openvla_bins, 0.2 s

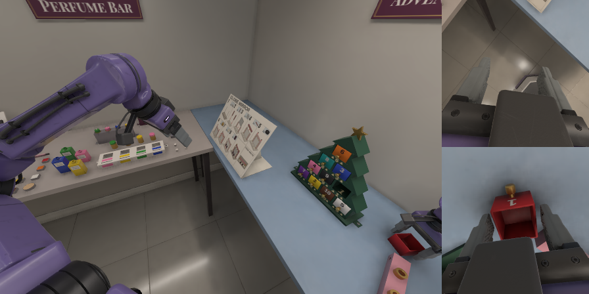R 626 321 535, -1 78 62, 3 62 -78, 71. L -129 -31 470, 28 46 84, 80 37 -47, 72. Base. Camera 1468, 0 -78 -62

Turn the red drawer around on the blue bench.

128 128 128 128 128 128 137 128 128 128 128 128 128 196 128 128 128
